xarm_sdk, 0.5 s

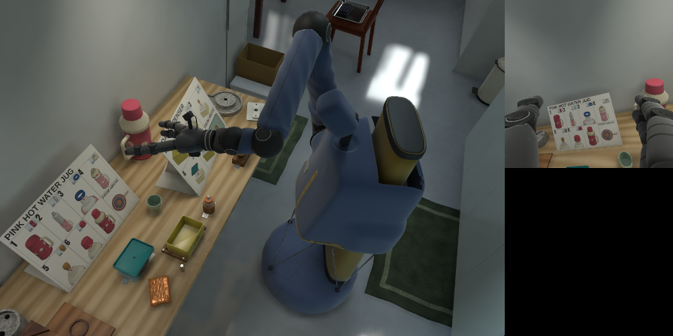R 697 243 467, 95 -16 -28, -26 -89 -37, 152, tips 0 -92 177, 15 90 178, -15 90 178. Camera 397 990 1296, -1 -63 -78, -100 -7 6
arm.set_servo_cartesian([696.9, 243.1, 466.6, -126.4, -62.4, -66.7])
arm.set_gripper_position(850)
arm.move_thumb(0.0, -91.7, 176.7)
arm.move_index(15.2, 90.1, 178.2)
arm.move_middle(-15.2, 90.1, 178.2)

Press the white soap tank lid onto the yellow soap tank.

arm.set_servo_cartesian([705.8, 216.9, 466.5, -126.4, -62.4, -68.8])
